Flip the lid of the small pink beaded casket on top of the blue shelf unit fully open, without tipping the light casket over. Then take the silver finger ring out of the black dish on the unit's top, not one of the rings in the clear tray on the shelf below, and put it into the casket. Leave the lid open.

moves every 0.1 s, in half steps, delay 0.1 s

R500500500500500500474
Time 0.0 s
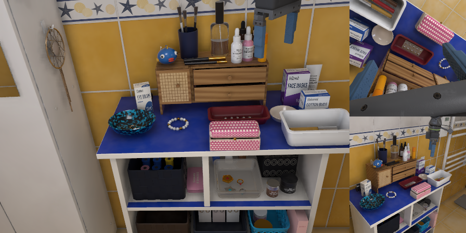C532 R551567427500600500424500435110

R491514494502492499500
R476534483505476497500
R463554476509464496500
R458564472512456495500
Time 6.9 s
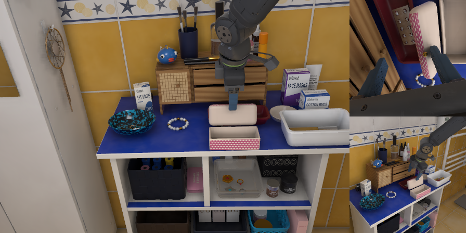C532 R526603439504594533489533406072

R414466487488526505500
R393480496486528507500
R385496504486528507500
R381504510486530507500
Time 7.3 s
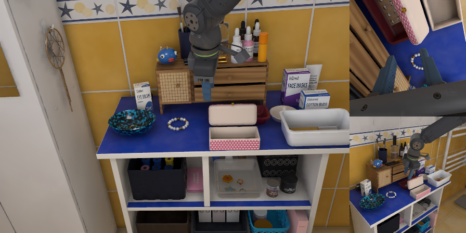C532 R506599438505597523469524408040

R380512514486530507500
R386518517486530507500
R387524519485528508500
R387528519487528509500
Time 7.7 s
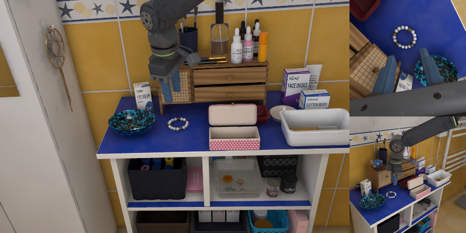C532 R482602442505599512449513415040

R389534522488530507500
R396540524488528507500
R411544522488524507500
R435536518490518506500
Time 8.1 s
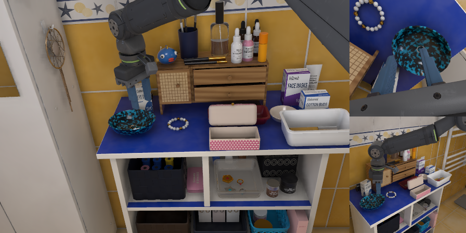C532 R461610447502600502433503426040

R466522512495510503500
R486510507499504502500
R498500501
hold
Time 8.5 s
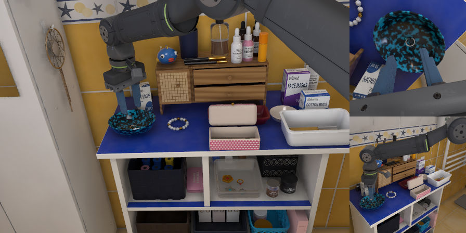C532 R456613448500600500429500429040

hold
hold
R499532498
R495564495
R496574493
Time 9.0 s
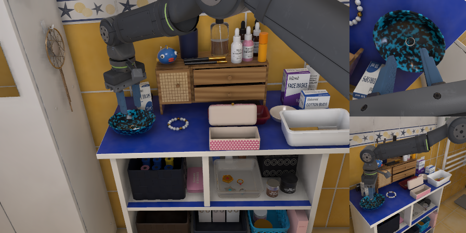C532 R456614448500600500429500429040

R497558495
R501538498
R500524500
hold
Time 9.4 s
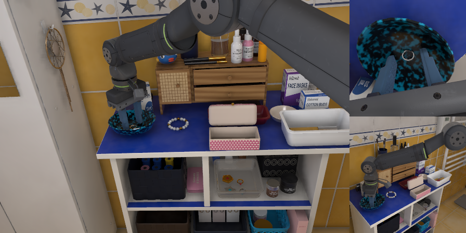C532 R455627447500600500429500429040

hold
R500502500500500500475
hold
hold
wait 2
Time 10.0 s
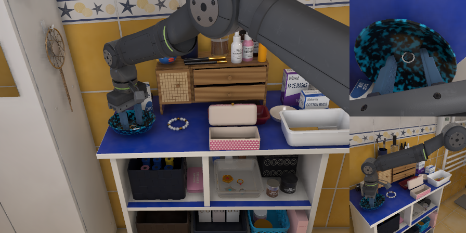C532 R455628447500600500429500429023

hold
hold
R500502500500500500493
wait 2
R507468496500510500500
R517434490502520501500
R538412481502528501500
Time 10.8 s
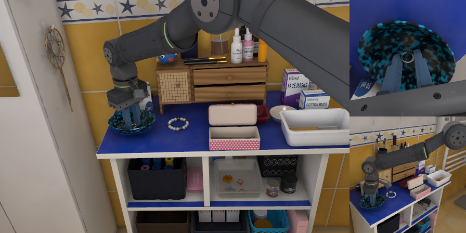C532 R457621446500600501425500434022

R561420473502532501500
R582428466502534501500
R591446460500532500500
R598462458500532500500
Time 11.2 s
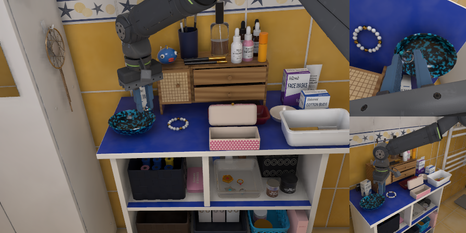C532 R472607439499600502411500453022

R603470455500532500500
R607478456501532498500
R609486457501532498500
R608492459502534501500
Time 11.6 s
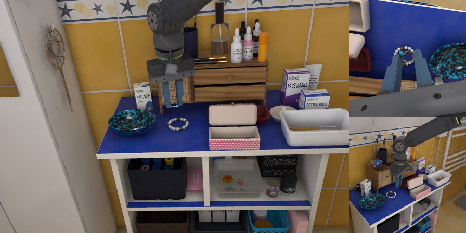C532 R491602431500600503404501472022

R608496459502534501500
R608500459502532501500
R610504461500532500500
R593506469500528500500
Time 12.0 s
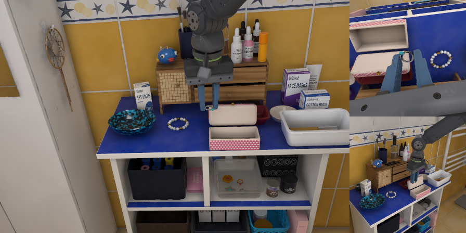C532 R514602422499600505400500496022

R570506477501522498500
R539504488
R514502495
hold
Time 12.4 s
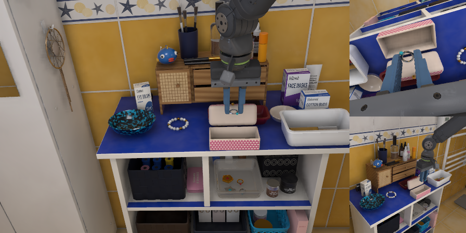C532 R526603418501600505400500509022

R500500500500500500500
R500506500
R502532501500502500500
R502564501
R501580504
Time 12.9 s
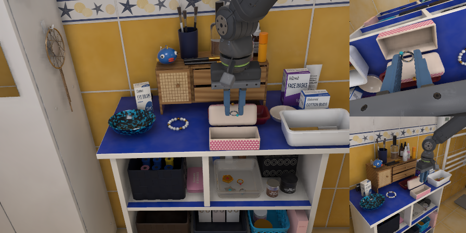C532 R526607418501600505400500510022

R501584504
R501570504
R501560502
R501540502
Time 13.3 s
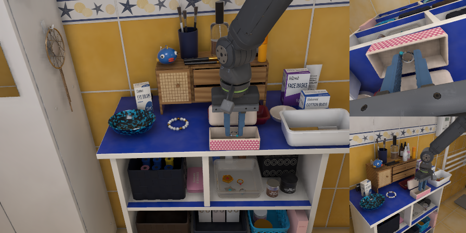C532 R526623419501600505400500510022

R499524502
R499510502
R500504500
hold
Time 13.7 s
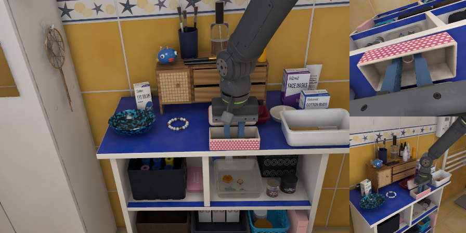C532 R526628419501600505400500510022

hold
R500500500500500500516
hold
hold
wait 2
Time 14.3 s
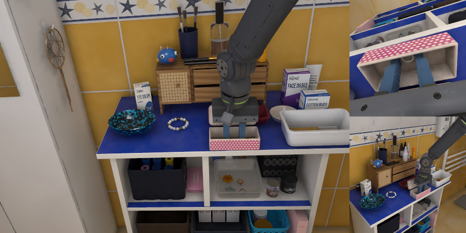C532 R526628419501600505400500510038

hold
R500496500
R501476498
R499450498
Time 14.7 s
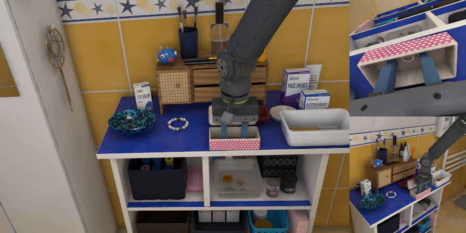C532 R526627419501600505400500510038

R500422494
R499408489
R499400481
R497402472
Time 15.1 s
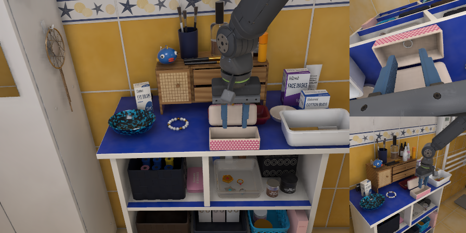C532 R526611417501600505400500510038

R497414464
R497436464
R497464479
hold
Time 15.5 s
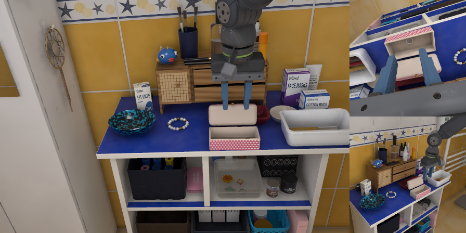C532 R526595410501600506400500510038

hold
hold
hold
hold
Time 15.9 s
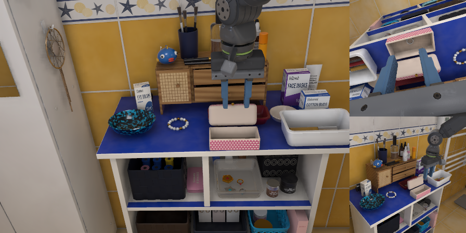C532 R525594410501600505400500510038

hold
hold
hold
hold
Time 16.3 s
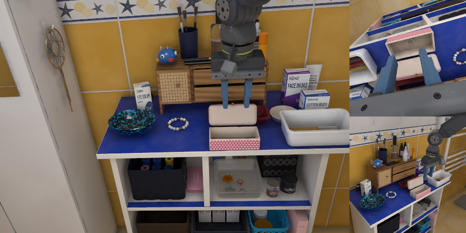C532 R525594410501600505400500510038

done
